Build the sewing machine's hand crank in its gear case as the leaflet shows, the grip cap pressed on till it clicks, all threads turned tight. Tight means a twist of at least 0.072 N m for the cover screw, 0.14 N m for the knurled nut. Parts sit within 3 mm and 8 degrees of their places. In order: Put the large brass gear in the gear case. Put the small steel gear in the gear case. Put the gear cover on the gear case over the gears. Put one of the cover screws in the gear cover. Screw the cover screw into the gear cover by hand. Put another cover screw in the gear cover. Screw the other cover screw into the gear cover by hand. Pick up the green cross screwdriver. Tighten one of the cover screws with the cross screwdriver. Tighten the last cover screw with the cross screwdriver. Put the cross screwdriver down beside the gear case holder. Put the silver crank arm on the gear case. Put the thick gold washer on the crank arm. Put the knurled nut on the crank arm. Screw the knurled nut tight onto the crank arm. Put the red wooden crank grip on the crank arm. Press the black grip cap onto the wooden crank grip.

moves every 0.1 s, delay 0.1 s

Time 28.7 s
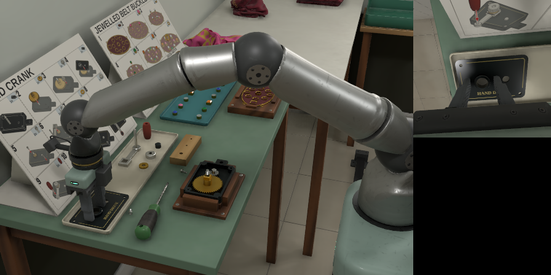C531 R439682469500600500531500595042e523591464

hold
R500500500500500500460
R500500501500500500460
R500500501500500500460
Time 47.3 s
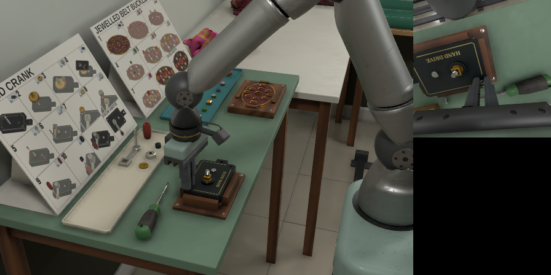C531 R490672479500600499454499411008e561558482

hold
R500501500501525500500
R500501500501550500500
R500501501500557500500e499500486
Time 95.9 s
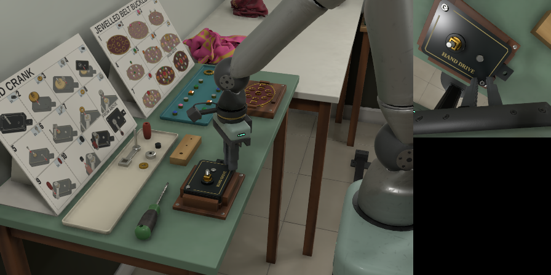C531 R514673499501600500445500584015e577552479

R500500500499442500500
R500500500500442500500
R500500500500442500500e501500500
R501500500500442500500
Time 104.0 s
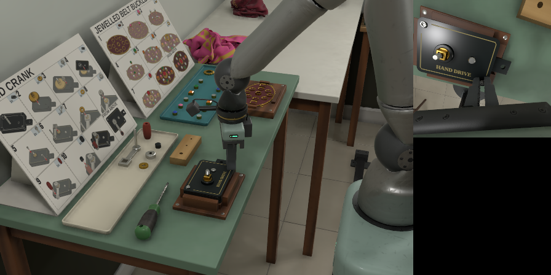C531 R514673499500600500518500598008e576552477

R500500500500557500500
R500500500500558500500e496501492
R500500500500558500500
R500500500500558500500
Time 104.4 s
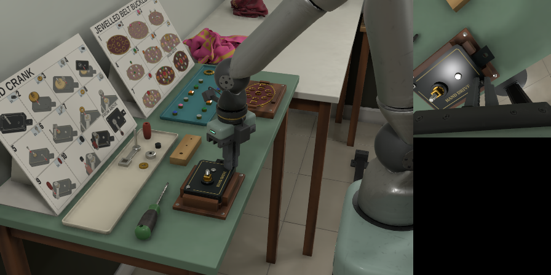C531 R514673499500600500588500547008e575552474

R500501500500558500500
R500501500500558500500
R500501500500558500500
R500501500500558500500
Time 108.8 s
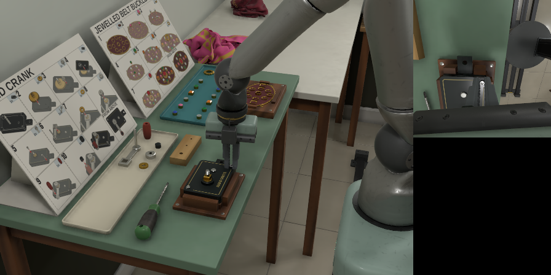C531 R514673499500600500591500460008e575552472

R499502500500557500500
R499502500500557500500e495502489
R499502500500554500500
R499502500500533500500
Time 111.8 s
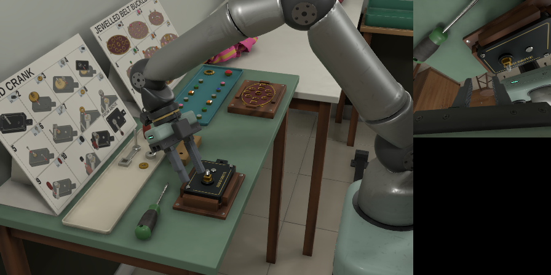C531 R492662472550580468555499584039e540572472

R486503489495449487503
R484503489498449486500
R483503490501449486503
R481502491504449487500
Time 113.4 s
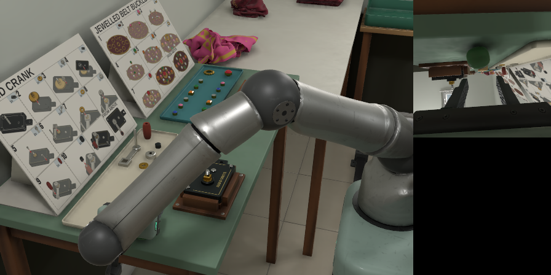C531 R469671461520540589402500522051e527598438

hold
R500506500
R500513499499499500500
R500516499
R501516500
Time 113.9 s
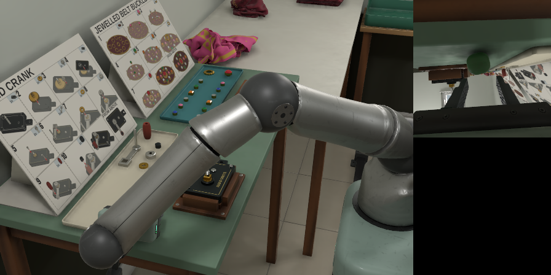C531 R469675460519541589402500521051e526600437

R500514500
R500509500
R500505500
hold
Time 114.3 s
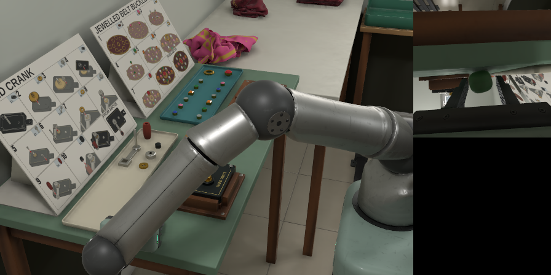C531 R469680460519541589402500521051e524602437

hold
R500500500500500500460
R500500500500500500460
R500500500500500500460
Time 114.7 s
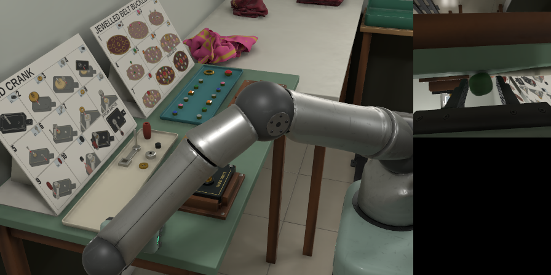C531 R469680460519541589402500521033e524602437

R500500500500500500490
R500500500500500500490
R500500500500500500490
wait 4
R501486499496500501500
R503471497490500502500
R507463497483500504500
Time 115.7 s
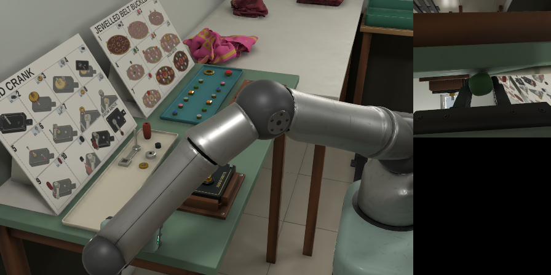C531 R469676460519545587402500521033e527595439

R509461498477500505500
R510459501475501505500
R510461503475501505500
R511463506475500505500
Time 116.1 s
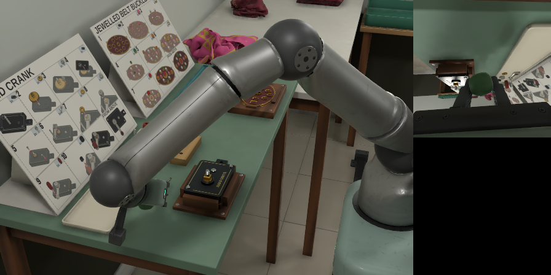C531 R473659460515574566402500521033e541573454

R512464508475500505500
R513467511476500505500
R513470513476500505500
R513471516475501505500
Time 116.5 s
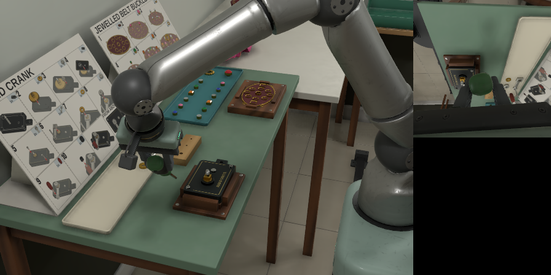C531 R479644464507594533402500521033e559558469

R513474518475501505500
R514478519475500505500
R515481520475500505500
R514485521476500505500
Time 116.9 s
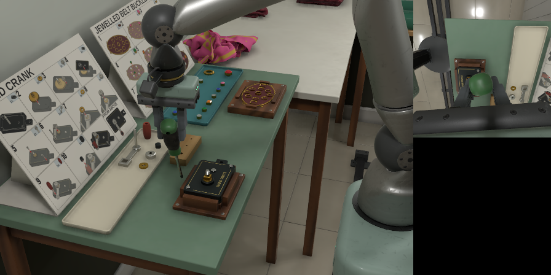C531 R485632472499600495402500521033e575552477

R513489520477500505500
R509498514484500503500
R504506507492500502500
R501506502
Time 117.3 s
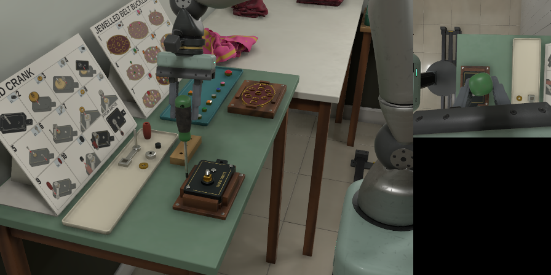C531 R489630479493594467402500521033e579551481

hold
hold
hold
R500505500
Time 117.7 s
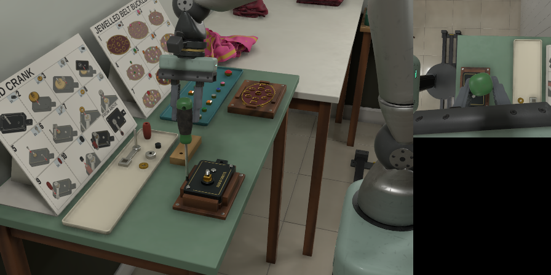C531 R490631479492594466402500521033e579551481

R500510500
R500510500
R501507500
R501504500
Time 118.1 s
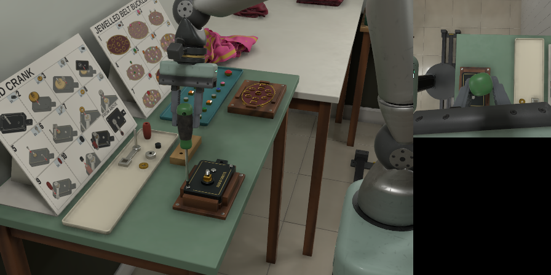C531 R490635479493594465402500521033e578552481

hold
hold
R499502500500508499500
R500502500500517499500
R501502499501527500500
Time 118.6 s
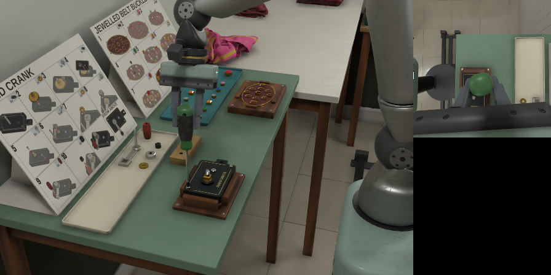C531 R490635479490594466404501530033e580551480

R500502499501535500500
R500502500500540499500
R500503500500543499500
R500503500500541500500
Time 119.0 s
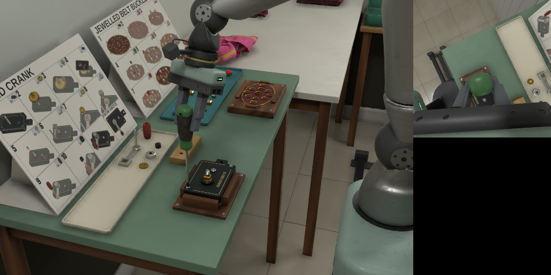C531 R490634479474594477434500575033e590549476

R500503500500536500500
R500503500500531499500
R500503500500525499500
R500503500500518499500
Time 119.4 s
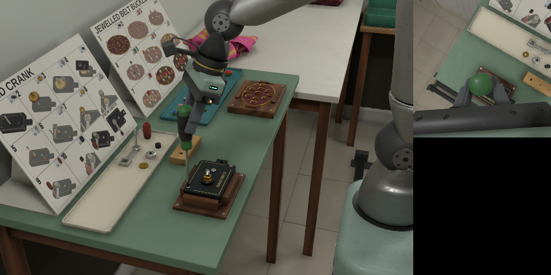C531 R490634479466594493480500598033e595548474

R500503500500512500500
hold
hold
hold
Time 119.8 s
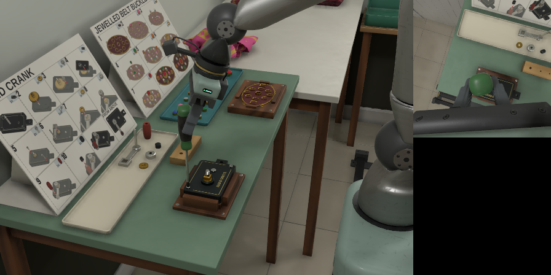C531 R490635479465594498495500600033e595548473

R500503500500508499500
R500503500500516499500
R500503500500520500500
R501502500500521500500
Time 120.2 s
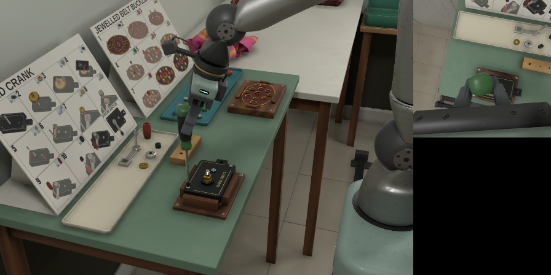C531 R490635479465594504511500599033e595548473

R500502500500517499500
R500502500500511499500
R500502500500506499500
hold
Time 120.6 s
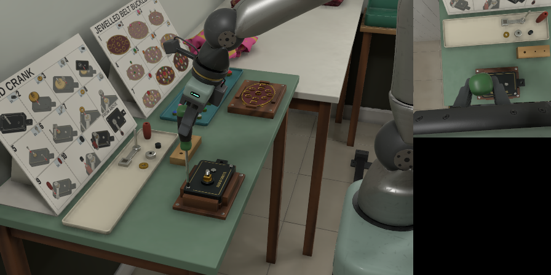C531 R490635479467594512532500595033e594548473

hold
hold
R501502500500507500500
R501502500500516500500
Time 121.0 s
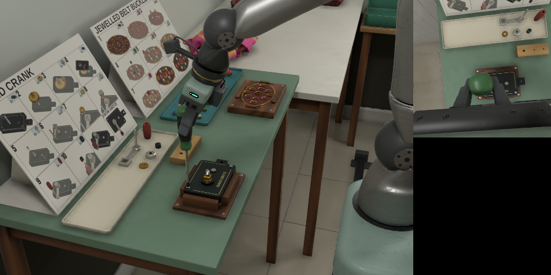C531 R490635479467594513537500593033e594548473

R500502500500520499500
R499502500499520499500
R500502500499516500500
R500502500500511500500
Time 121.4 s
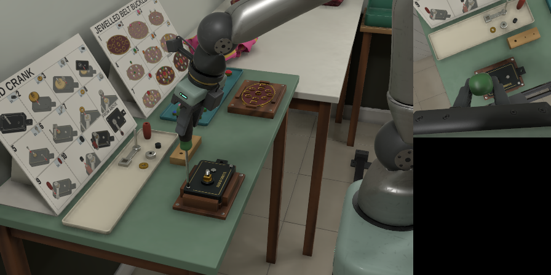C531 R490635479472594522562500579033e591549473

R500502500500506499500
hold
hold
R500502500500508500500
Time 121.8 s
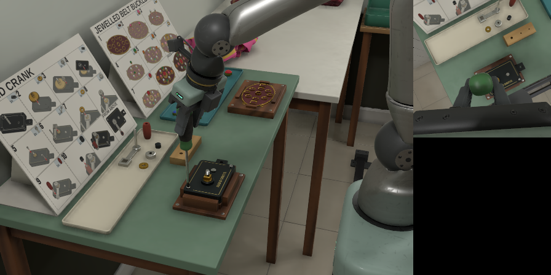C531 R490635479474594523566500575033e590549473

R500502500500516500500
R500502500500520499500
R500502500499521500500
R500502500499517500500
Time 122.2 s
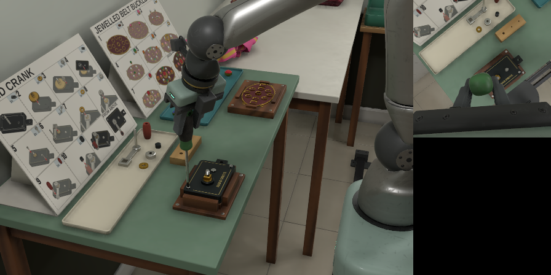C531 R490635479481594530584500555033e585550473

R500502500500512500500
hold
hold
R500502500499501500500
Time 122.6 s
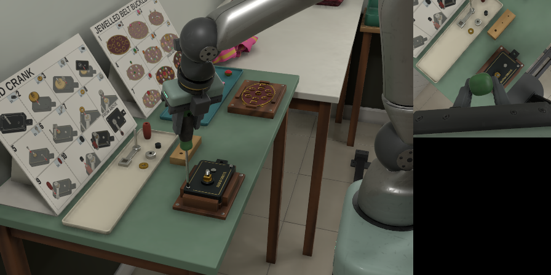C531 R490635479484593532589500546033e584550473

hold
hold
R500502499500508500500
R500502499500516500500
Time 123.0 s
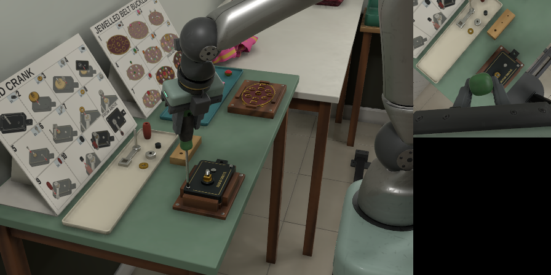C531 R490635479485593532591500541033e583550473

R499502500499520499500
R500502500499521500500
R500502500499517500500
R500502500499512500500
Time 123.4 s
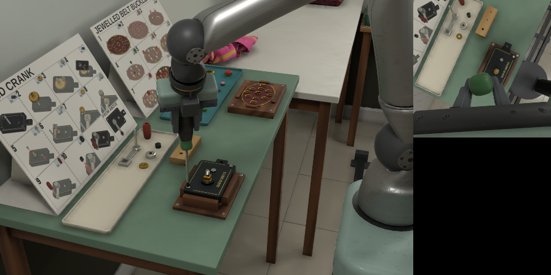C531 R490635479495593535599500515033e577551473

R500502500499507500500
hold
hold
R500502500499497500500
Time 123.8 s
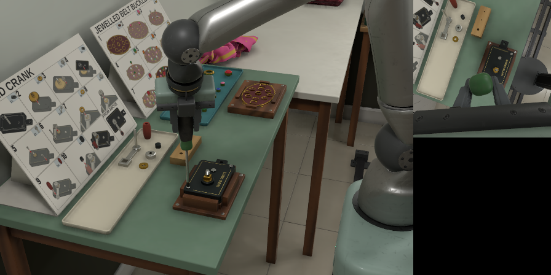C531 R490635479497594535600500509033e576552473

R500502500499493500500
R500501499500492500500
R500501499500494500500
R500501500499497500500
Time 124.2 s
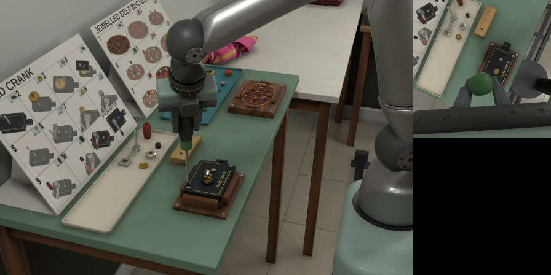C531 R490635478493593535598500519033e578551473

R500499500
R500488500500499500500
R501475500500498500500
R503470502500494500500
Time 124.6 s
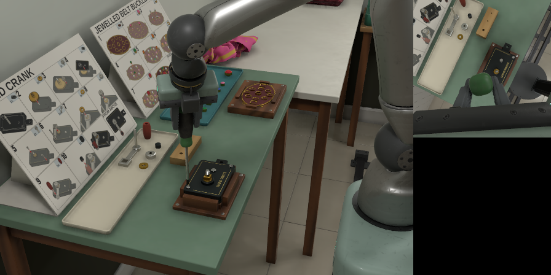C531 R490629479492594534598500521033e580551473

R504473504500487500500
R509482507500475500500
R513492511500465500500
R516500513500459500500
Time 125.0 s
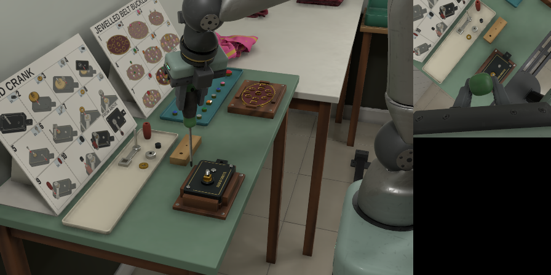C531 R494621482481594529584500555033e593549472

R517506514500456499500
R516507513500456499500
R515507513500457500500
R516507513500458500500e519501507
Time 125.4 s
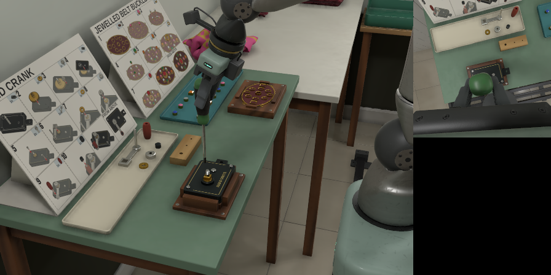C531 R501624488467594511531500595033e608548472

R515507513500458500500
R515507512500458500500
R515508512500457500500
R516508513501457500500
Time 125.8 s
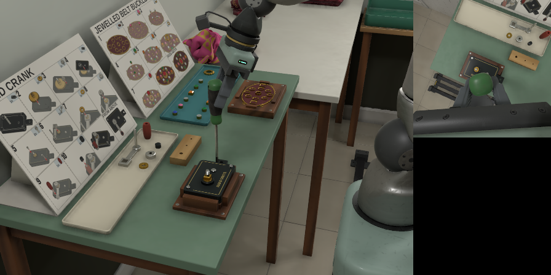C531 R508628493467594488467501594033e610548475

R514507513501458500500
R513506512500461500500
R510505509500469500500
R508504506500479500500
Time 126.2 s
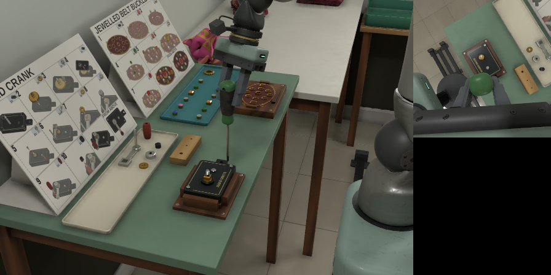C531 R513630498479594472421501561033e604548477

R504502503501489500500
R501500502501496500500
hold
hold
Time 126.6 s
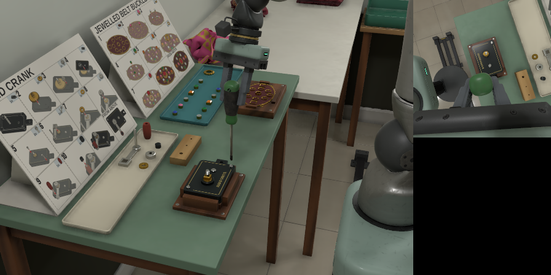C531 R514631499482594470415500553033e602548477

R500505500499500500500
R500509500
R500509500
R501507500
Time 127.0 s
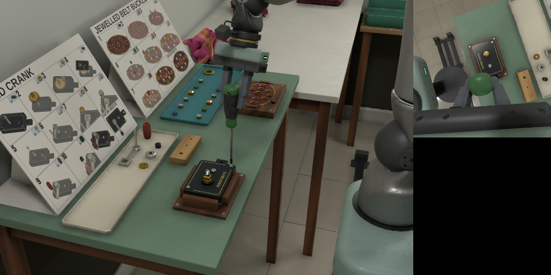C531 R514634499482593470415501553033e601548478

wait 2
R500501500
hold
R500501500500501500500
R500502500500508500500
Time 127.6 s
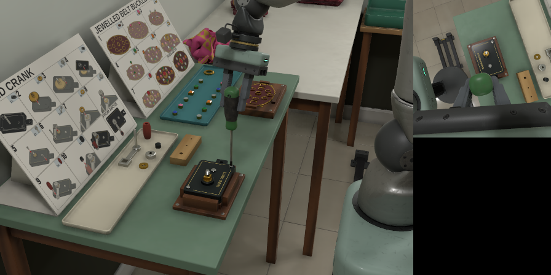C531 R515634499481593469415500553033e601548478

R500502500501517500500
R500502499501526500500
R500502500500534500500
R500502500500540499500
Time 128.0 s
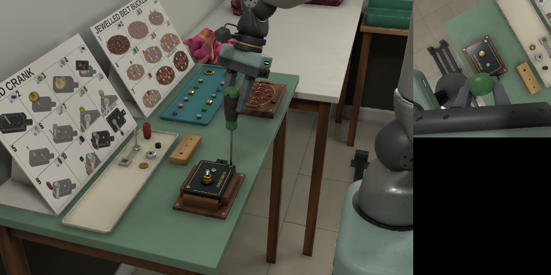C531 R515634499472593477436500577033e609548477

R500503500500543499500
R500503500500541500500
R500503500500537500500
R500503500500531499500
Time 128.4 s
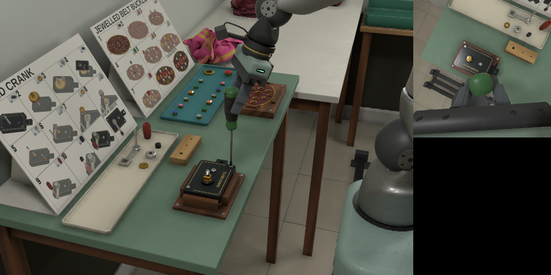C531 R515635499464593497493500600033e617549473

R500502499500524499500
R500502500500517499500
R500502500500512499500
hold
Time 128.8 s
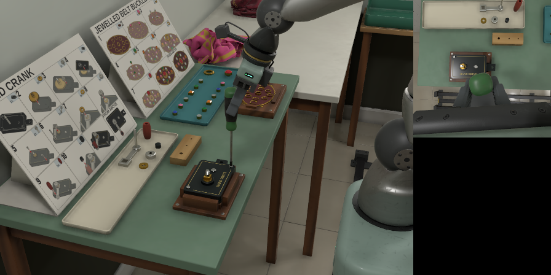C531 R515635499465593509526500597033e617549470

hold
hold
R501502500500508500500
R501502500500516500500
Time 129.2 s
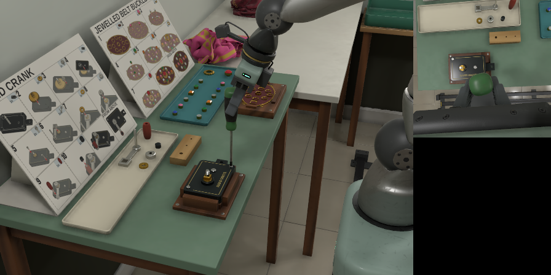C531 R515635499466593511531500595033e617549469

R500502499500520499500
R500502500500521499500
R500502500499517499500
R500502500499511499500
